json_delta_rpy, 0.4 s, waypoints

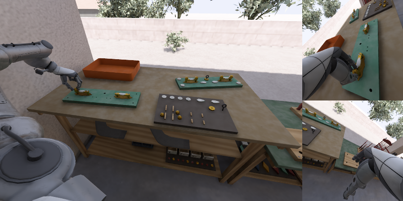R 501 -450 255, 0 0 -100, 100 0 0, 104, tips 9 -10 133, 25 112 135, 7 113 135, -11 113 131. L 453 785 67, -1 0 -100, -86 51 1, 15, tips 16 -34 134, 25 -66 136, 6 -64 136, -11 -47 60. Base. Head 29 39. Camera 128 44 483, 68 38 -63, 49 -87 0

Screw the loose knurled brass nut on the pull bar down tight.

{"right": {"position": {"x": 0.0, "y": -0.4, "z": -0.1}, "rotation": {"roll": 0.1, "pitch": 0.0, "yaw": 0.0}}, "left": {"position": {"x": -1.6, "y": -0.4, "z": 0.7}, "rotation": {"roll": 0.3, "pitch": -0.4, "yaw": 38.1}, "grip": 0.20, "thumb": {"thumb_x": -0.1, "thumb_y": 1.8, "thumb_z": 0.1}, "index": {"index_x": 0.0, "index_y": -3.0, "index_z": 0.0}, "middle": {"middle_x": 0.0, "middle_y": -2.0, "middle_z": 0.0}, "ring": {"ring_x": 0.0, "ring_y": -0.1, "ring_z": 0.0}}, "head": {"pan": -0.2, "tilt": 0.0}}
